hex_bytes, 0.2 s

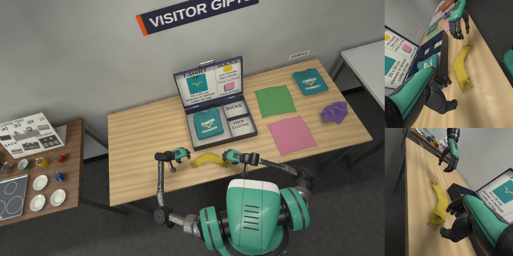R 18 1396 479, -22 97 11, -87 -25 43, 43, tips 15 18 124, 21 76 125, 4 76 125, -12 76 121, -28 78 110. L -273 1363 494, 1 100 1, -85 2 -53, 42, tips 15 -18 124, 21 -75 126, 4 -75 125, -13 -76 122, -28 -78 109. Base. Camera 2270, -14 87 47, 99 16 0

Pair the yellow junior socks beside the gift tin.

81E82C82C8348158068D88008008008008008008008008008008008008008008008008008008008008008F3800800800800800800800800800800800800800800800800800800
